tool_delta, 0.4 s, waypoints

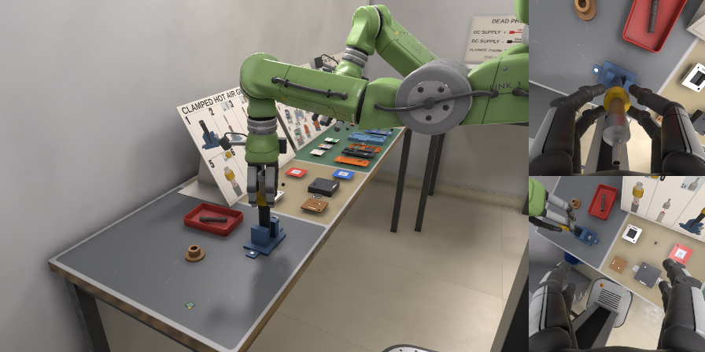R 150 261 883, -42 89 -19, 0 21 98, 126, tips 18 -74 147, 18 74 147, -18 74 147, -18 -74 147. L -10 370 692, 0 100 0, 13 0 99, 31, tips 19 24 147, 18 -23 147, -18 -24 146, -18 23 147. Base. Camera 492, -1 42 91, 100 3 0

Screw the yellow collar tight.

R500500500 L500500500500500402501t500500500i500500500m500500500r500500500 B499500500
